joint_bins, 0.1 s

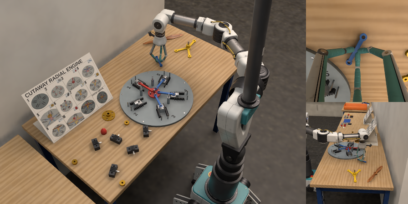R joints 94 44 -87 57 -93 89 -42, 703 -336 19, 0 0 -100, -58 -81 0, 6, tips 0 -14 199, 6 5 197, -4 5 198. Torso joints 251. Base. Camera -163 893 1346, 39 -52 -76, -80 -59 -1

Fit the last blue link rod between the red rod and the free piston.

134 128 127 132 130 132 120 0 128 128 128 128 128 128 128 128 128 128 128 128 128
